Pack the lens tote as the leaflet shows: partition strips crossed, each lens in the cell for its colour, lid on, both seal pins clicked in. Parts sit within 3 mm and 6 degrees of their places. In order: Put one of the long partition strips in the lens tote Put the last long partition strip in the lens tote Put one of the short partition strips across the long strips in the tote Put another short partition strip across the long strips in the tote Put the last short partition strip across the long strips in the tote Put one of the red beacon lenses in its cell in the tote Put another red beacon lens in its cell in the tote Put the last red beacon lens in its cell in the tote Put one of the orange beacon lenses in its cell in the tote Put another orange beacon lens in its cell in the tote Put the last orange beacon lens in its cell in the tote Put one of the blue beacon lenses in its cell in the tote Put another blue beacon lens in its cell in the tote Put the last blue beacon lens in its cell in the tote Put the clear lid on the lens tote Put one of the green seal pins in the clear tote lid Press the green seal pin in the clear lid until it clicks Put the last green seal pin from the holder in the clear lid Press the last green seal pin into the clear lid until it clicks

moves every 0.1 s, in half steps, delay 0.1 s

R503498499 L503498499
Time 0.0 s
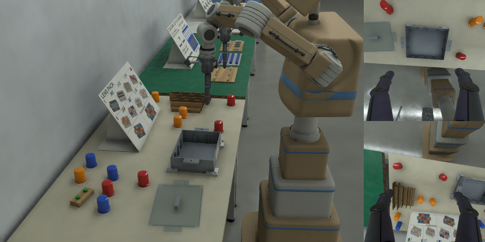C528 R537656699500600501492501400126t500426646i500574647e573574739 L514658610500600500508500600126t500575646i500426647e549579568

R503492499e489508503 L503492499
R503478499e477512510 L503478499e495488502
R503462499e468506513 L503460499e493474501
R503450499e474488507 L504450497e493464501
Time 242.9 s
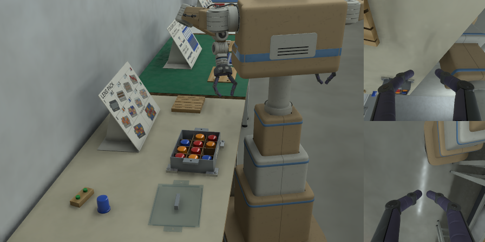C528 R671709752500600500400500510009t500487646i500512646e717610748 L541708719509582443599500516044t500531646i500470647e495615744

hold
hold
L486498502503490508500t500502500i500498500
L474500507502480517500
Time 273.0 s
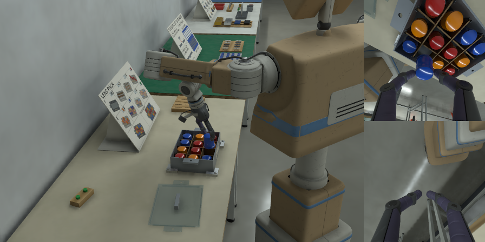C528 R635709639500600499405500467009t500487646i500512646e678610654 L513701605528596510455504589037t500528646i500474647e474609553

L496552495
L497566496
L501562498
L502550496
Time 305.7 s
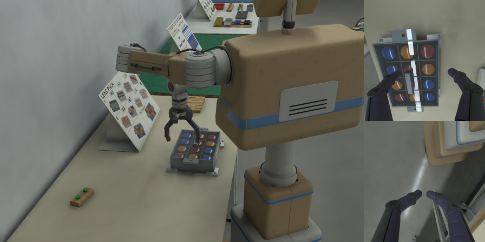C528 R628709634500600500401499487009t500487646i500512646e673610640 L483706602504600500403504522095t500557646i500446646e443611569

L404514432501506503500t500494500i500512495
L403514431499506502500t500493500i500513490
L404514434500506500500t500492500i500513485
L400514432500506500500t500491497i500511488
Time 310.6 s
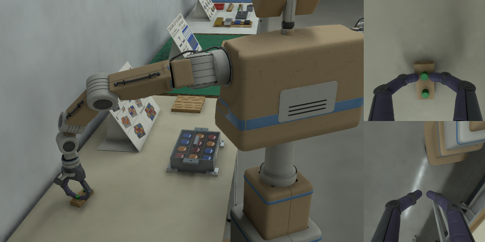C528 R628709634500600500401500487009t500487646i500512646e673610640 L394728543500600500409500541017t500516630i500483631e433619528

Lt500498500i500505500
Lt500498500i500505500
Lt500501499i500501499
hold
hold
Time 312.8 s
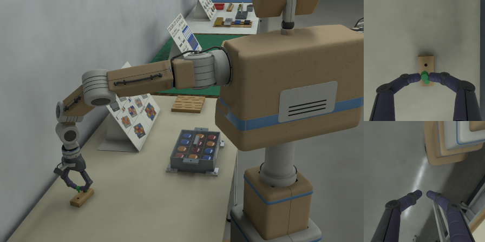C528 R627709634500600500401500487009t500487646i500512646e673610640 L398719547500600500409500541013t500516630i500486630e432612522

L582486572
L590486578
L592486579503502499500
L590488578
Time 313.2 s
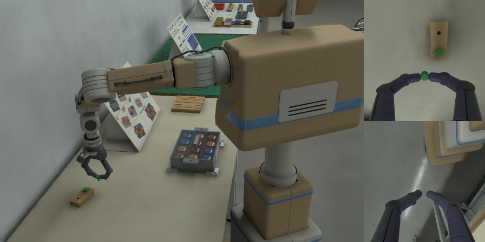C528 R628709634500600500401500487009t500487646i500512646e673610640 L416717563500600500409500541013t500516630i500486630e432611524

L589488576501502498500e496498555
L592486579
L592484579
L593486577
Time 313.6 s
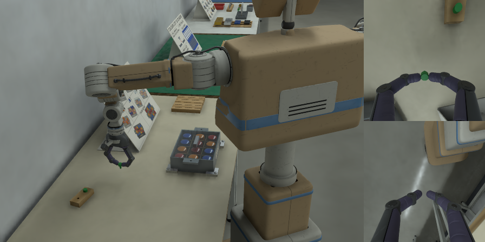C528 R628709634500600500401500487009t500487646i500512646e673610640 L434714579500600501409500542013t500516630i500486630e432611535

L593488577501502498500
L589488576
L590488578
L589486576
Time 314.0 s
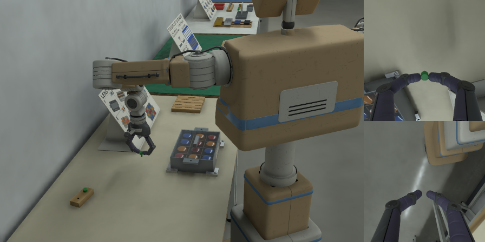C528 R628709634500600500401500487009t500487646i500512646e673610640 L452712595500600501409500542013t500516630i500486630e435613553

L589486576501502498500
L590486578e548500595
L590488578
L592486579
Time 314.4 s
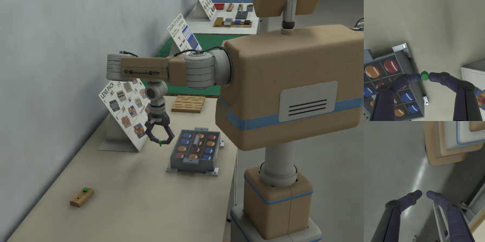C528 R628709634500600500401500487009t500487646i500512646e673610640 L470710612501600501410501543013t500516630i500486630e445614572

L589488576
L587486575
L587486575503502499500
L587486575
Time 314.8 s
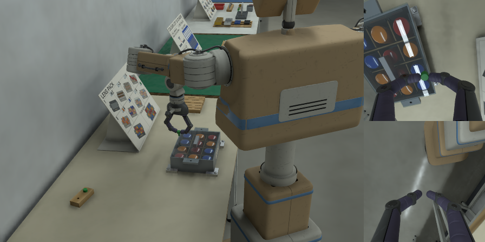C528 R628709634500600500401500487009t500487646i500512646e673610640 L488708627501600501410501544013t500516630i500486630e460615588

L586488574
L574492566
L563498553
L546504537
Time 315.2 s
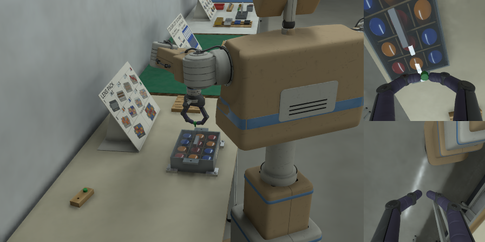C528 R628709634500600500401500487009t500487646i500512646e673610640 L504707642502600501410501544013t500516630i500486630e479615598

L530510525
L512510511502502501500
L504506502
hold
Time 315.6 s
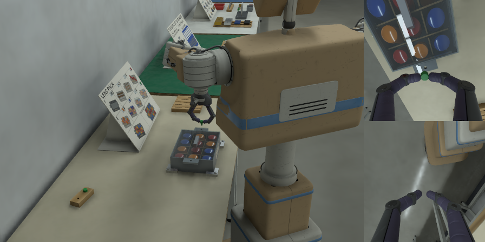C528 R628709634500600500401500487009t500487646i500512646e673610640 L509709645501600501411501545013t500516630i500486630e486617600

hold
L497498496
hold
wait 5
L498510495500498500500
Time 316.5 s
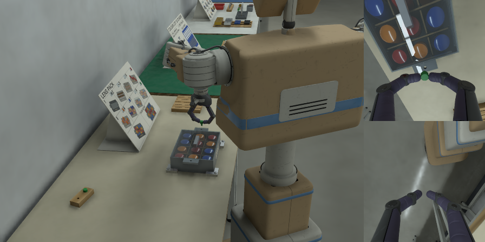C528 R628709634500600500401500487009t500487646i500512646e673610640 L508709645501600502411500545013t500516630i500486630e486617600

L496522495
L496522495
L498514495
L500508496
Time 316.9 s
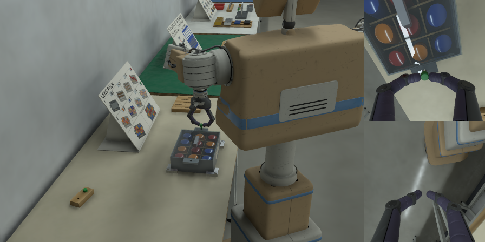C528 R628709634500600500401500487009t500487646i500512646e673610640 L508714645501600501410501544013t500516630i500486630e487620600

hold
hold
hold
Li500501500
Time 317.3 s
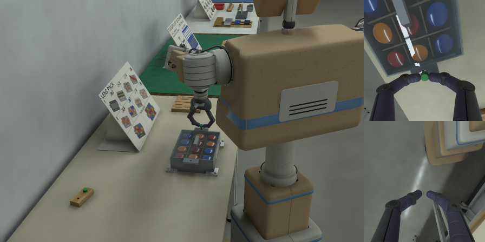C528 R628709634500600500401500487009t500487646i500512646e673610640 L508714645501600502410500544013t500516630i500486630e487620600

Lt500500499i500501500
Lt500502500i500498500
Lt500505500i500495500
hold
Li500496500
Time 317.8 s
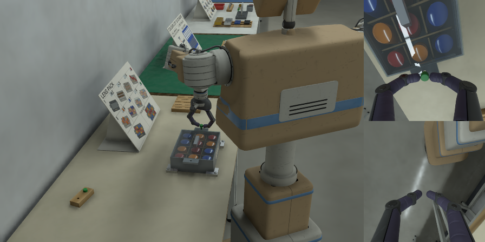C528 R628709634500600500401500487009t500487646i500512646e673610640 L508714645501600501410500544020t500520630i500483630e487620600

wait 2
Li500499500
hold
L499490497
L499476497499500502500
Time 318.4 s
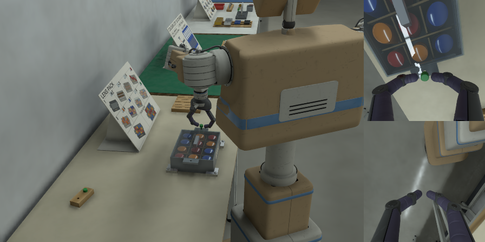C528 R628709634500600500401500487009t500487646i500512646e673610640 L508714645501600502410500544024t500521630i500480630e487620600

L500472496496500503500
L500480496
hold
hold
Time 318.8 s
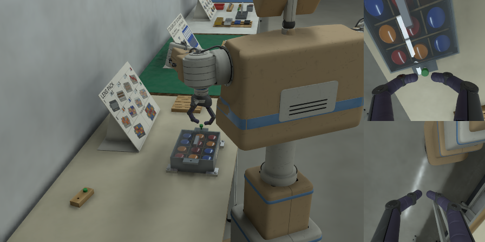C528 R628709634500600500401499487009t500487646i500512646e673610640 L508710645500600500410500544024t500521630i500480630e488618601

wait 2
L498496495
L497498492
L495498493
hold
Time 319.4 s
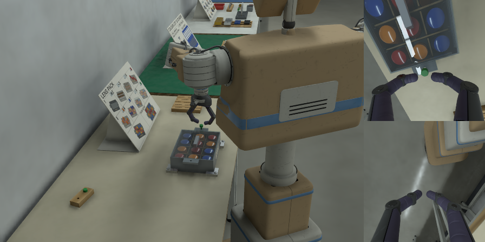C528 R628709634500600500401499487009t500487646i500512646e673610640 L508711645500600500410500544024t500521630i500480630e488618601

hold
Lt500499500i500501500
Lt500495500i500505500
hold
hold
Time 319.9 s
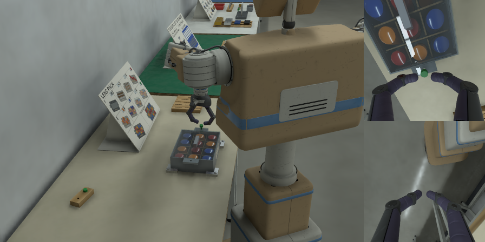C528 R628709634500600500401500487009t500487646i500512646e673610640 L508711645500600500410500544019t500518630i500482630e488618601

Lt500497500i500505500
Li500505500
Lt500497500
Lt500497500i500505500
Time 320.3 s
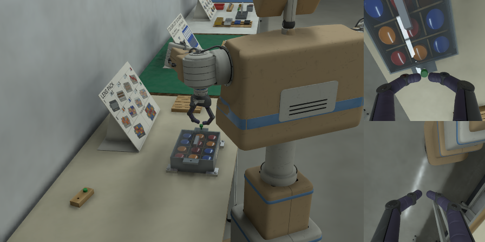C528 R628709634500600500401500487009t500487646i500512646e673610640 L508711645500600500410500544010t500515630i500488630e488618601

Lt500496500i500505500
Lt500496500
Lt500496500i500505500
Lt500496500
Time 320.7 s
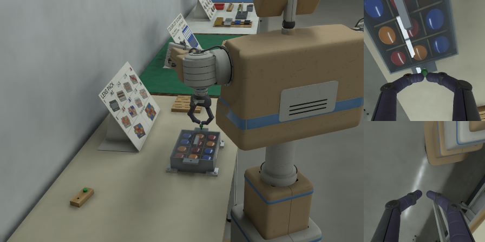C528 R628709634500600500401500487009t500487646i500512646e673610640 L508711645500600500410500544001t500510630i500493630e488618601

Lt500496500
Lt500496500
Lt500496497i500508495
Lt500491493i500517489
Lt500486488i500524481
L498504495t500485488i500525480
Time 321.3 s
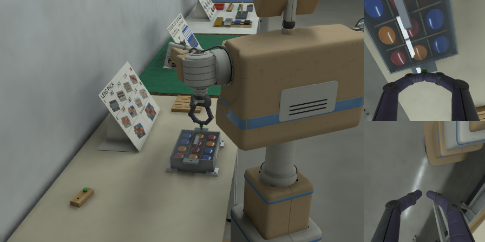C528 R628709634500600500401500487009t500487646i500512646e673610640 L508711645500600500410500544000t500507630i500495630e488618601

L498512495
L500520496
L500520496i500523481
L500520496
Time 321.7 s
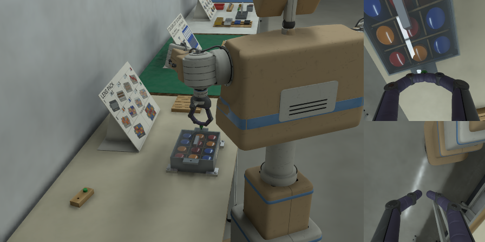C528 R628709634500600500401500487009t500487646i500512646e673610640 L508713645500600500410500544000t500506629i500496629e489619601

L500520496i500523482
L500518496t500485490
hold
hold
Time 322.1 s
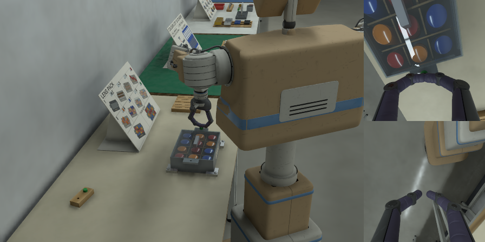C528 R628709634500600500401500487009t500487646i500512646e673610640 L508715645500600500410500544000t500506628i500496629e490620601

L482502479t500486491i500522484
L459494461t500493495i500513491e432488483
L430494439t500506501i500495499e401486469
L417496425500498500500t500514502i500484501e394490456
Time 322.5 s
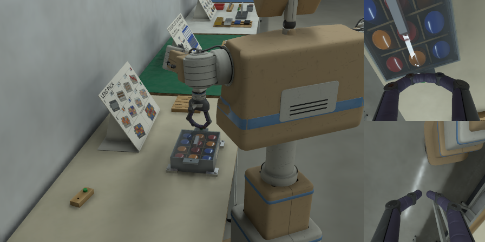C528 R628709634500600499401499487009t500487646i500512646e673610640 L503714641500600500410500544000t500507629i500496629e478619597

L410500417t500514502i500483502e395496446
L409504419t500510501e405496439
L410506422
L408506421
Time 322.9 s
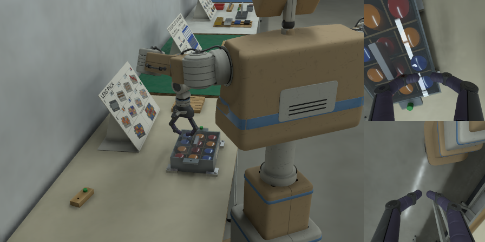C528 R628709634500600500401500487009t500487646i500512646e673610640 L484715625499600500410499543024t500521630i500481631e457618584

L408506421
L408506421498498499500
L410506422
L410506422
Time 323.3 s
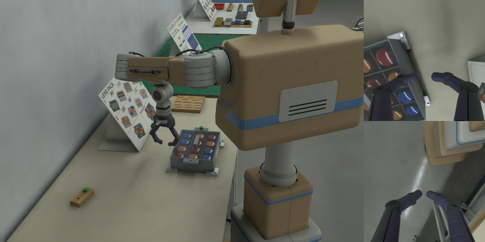C528 R628709634500600500401500487009t500487646i500512646e673610640 L465717609500600500410500543026t500522630i500479631e442617567

L410506422
L408506421500498500500e465490419
L412506423e473488425
L410506422e479488428
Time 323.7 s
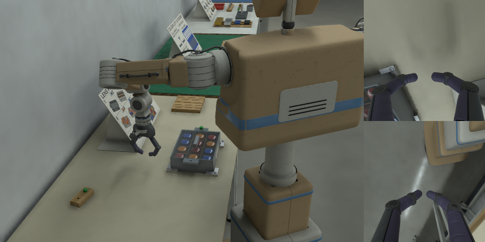C528 R628709634500600500401500487009t500487646i500512646e673610640 L447718594500600500409500542026t500522630i500479631e435615550

L410506422
L410504422
L410506422
L412506423499498502500
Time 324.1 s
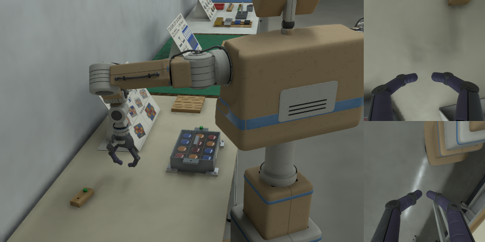C528 R628709634500600500401500487009t500487646i500512646e673610640 L428720578501600500409500542026t500522630i500479631e432613536

L412506423
L413504425
L422504433
L432502440502498501500
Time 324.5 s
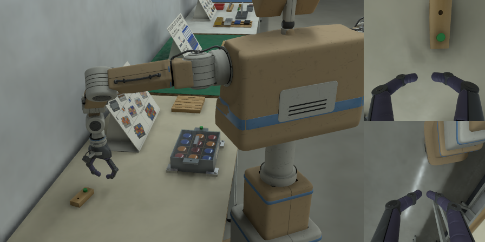C528 R628709634500600500401500487009t500487646i500512646e673610640 L409722563500600500409500541026t500522630i500479631e432614529

L448500453
L462500465
L479498480
L489498490
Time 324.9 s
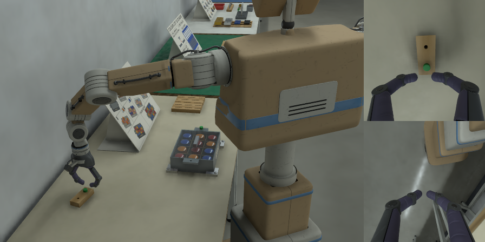C528 R627709634500600500401500487009t500487646i500512646e673610640 L399723554501600500408500540026t500522630i500479631e432615528

hold
hold
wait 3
L504496500
L506496501
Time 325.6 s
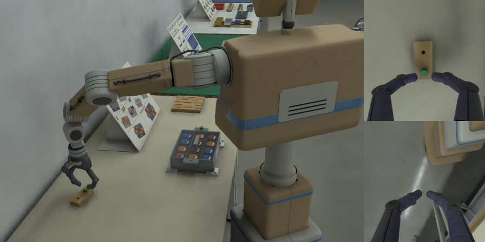C528 R627709634500600500401500487009t500487646i500512646e673610640 L398723553500600500408500540026t500522630i500479631e432615529

hold
hold
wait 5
L503498499
L503510499
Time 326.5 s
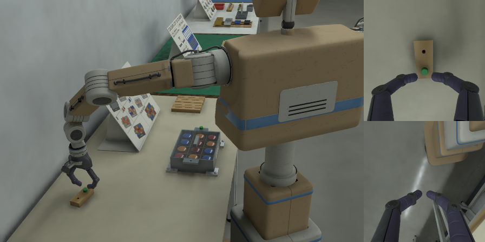C528 R627709634500600500401500487009t500487646i500512646e673610640 L398723553500600500408500540026t500522630i500479631e432615529

L503522499499500502500
L502522501
L503514499
L503504499
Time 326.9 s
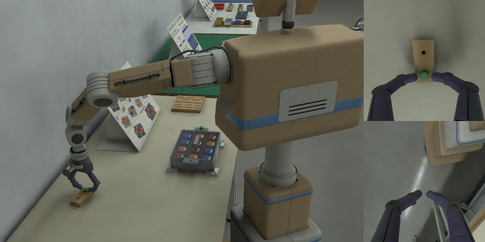C528 R627709634500600500401500487009t500487646i500512646e673610640 L398728554500600500408500540026t500522630i500479631e433618531

hold
L503496499500500500500
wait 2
Lt500494500i500505500
hold
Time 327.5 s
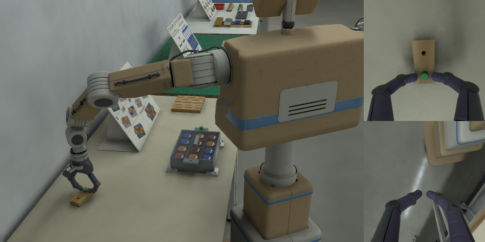C528 R628709634500600500401500487009t500487646i500512646e673610640 L398728553500600500408500540024t500521630i500480631e433618531

Li500505500
Lt500497500i500505500
Lt500498500i500505500
Lt500501500i500505500
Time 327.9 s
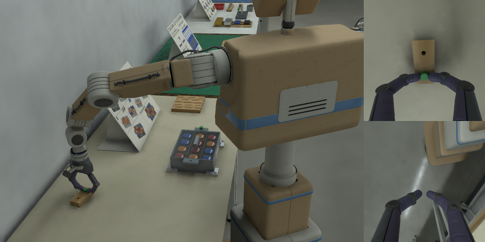C528 R627709634500600500401500487009t500487646i500512646e673610640 L398728553500600500408500540014t500516630i500485631e433618531

Lt500501499i500501499
Lt500501499
hold
Lt500498500i500502499
hold
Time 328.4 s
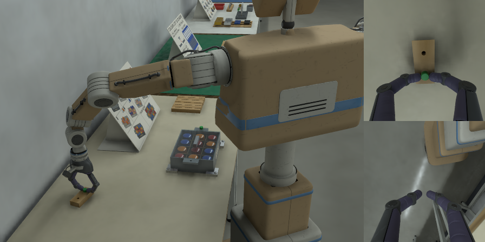C528 R627709634500600500401500487009t500487646i500512646e673610640 L398728553500600500408500540015t500517630i500486631e433618531

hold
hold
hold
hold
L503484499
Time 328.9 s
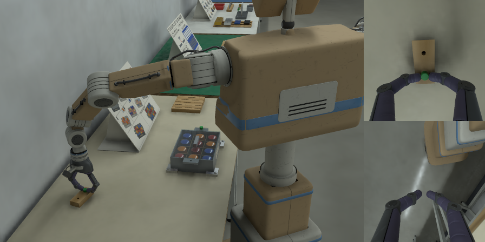C528 R627709634500600500401500487009t500487646i500512646e673610640 L398728553500600500408500540013t500516630i500486631e433618531

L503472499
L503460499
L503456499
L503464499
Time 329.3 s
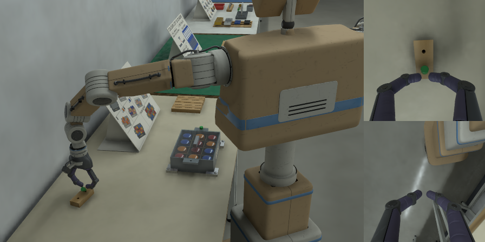C528 R628709634500600500401500487009t500487646i500512646e673610640 L399721554500600500408500540011t500515630i500488630e432614528

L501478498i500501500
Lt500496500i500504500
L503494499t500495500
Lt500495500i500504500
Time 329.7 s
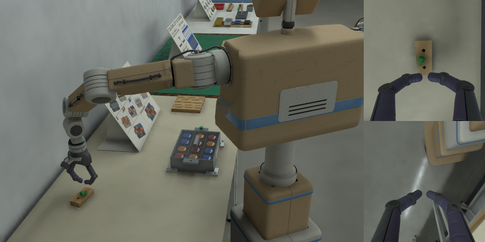C528 R627709634500600500401500487009t500487646i500512646e673610640 L398719553500600500408500540006t500512630i500490630e432613527

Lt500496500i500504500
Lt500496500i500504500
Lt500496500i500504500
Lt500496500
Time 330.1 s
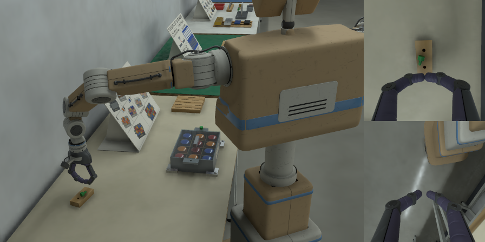C528 R627709634500600500401500487009t500487646i500512646e673610640 L398719554500600500408500540000t500508630i500494631e432613527

Lt500500499i500502499
Lt500499499i500503499
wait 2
Lt500502499i500499499
Lt500508500i500491500
Lt500513501i500486499
Lt500511500i500486500
Lt500507500
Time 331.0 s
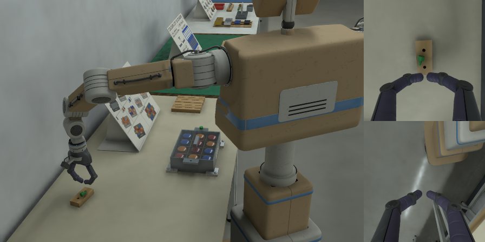C528 R627709634500600500401500487009t500487646i500512646e673610640 L398719554500600500408500540015t500517631i500486630e432613527

hold
hold
hold
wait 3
L501498489506510497500
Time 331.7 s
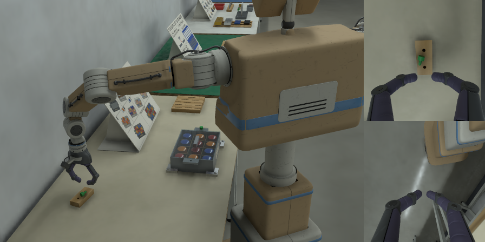C528 R628709634500600500401500487009t500487646i500512646e673610640 L398719554500600500408500540026t500522630i500479631e432613527

L499500479514522491500
L497502471518528487500
L496502473520530488500
L499500477518526491500
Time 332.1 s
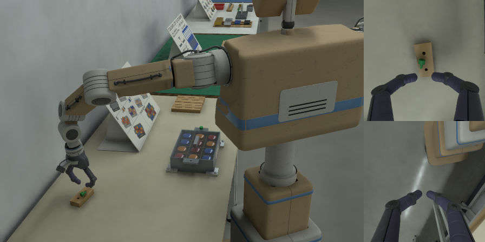C528 R628709634500600500401500487009t500487646i500512646e673610640 L398720550507599508416502554026t500522630i500479631e432614524

L500498482513520493500
L501498489509512496500
L501498494505506498500
hold
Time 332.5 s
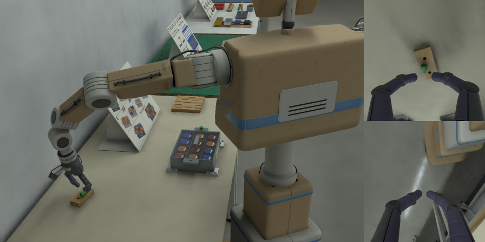C528 R628709634500600500401500487009t500487646i500512646e673610640 L398720547513598515423500564026t500522630i500479631e432615523

hold
hold
hold
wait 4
L502512501
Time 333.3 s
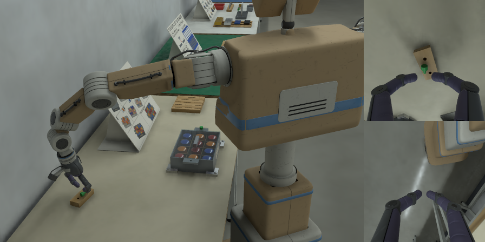C528 R627709634500600500401500487009t500487646i500512646e673610640 L398720547513598516423500564026t500522630i500479631e432615523

L502528501
L504534500
L503528499500498500500
L503516499
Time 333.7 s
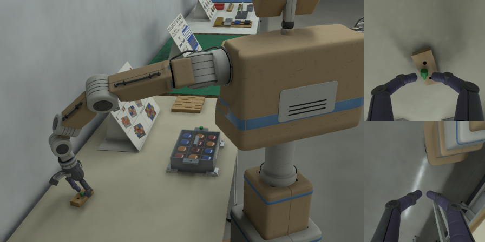C528 R627709634500600500401500487009t500487646i500512646e673610640 L398727547514598516423500564026t500522630i500479631e433620526

L503506499
hold
hold
hold
Lt500493500i500505500
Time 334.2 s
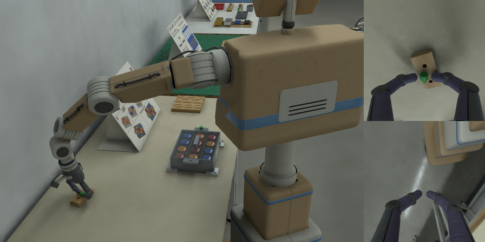C528 R628709634500600500401500487009t500487646i500512646e673610640 L398728547513598516423500564026t500521630i500479631e433621527

hold
Li500505500
Li500499500
Lt500498500
